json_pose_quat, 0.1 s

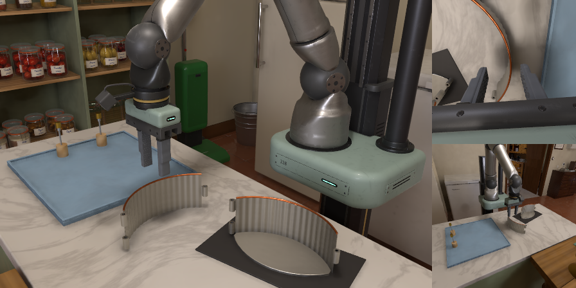R 513 -24 121, 0 1 -100, 5 -100 -1, 46. Camera 908 623 484, -59 -70 -39, -77 64 1
{"arm": {"position": [0.513, -0.024, 0.121], "rotation": [0.003, -1.000, -0.025, 0.001], "gripper": 0.046}}

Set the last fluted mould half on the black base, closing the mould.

{"arm": {"position": [0.518, -0.032, 0.121], "rotation": [0.000, -0.999, -0.053, -0.002]}}
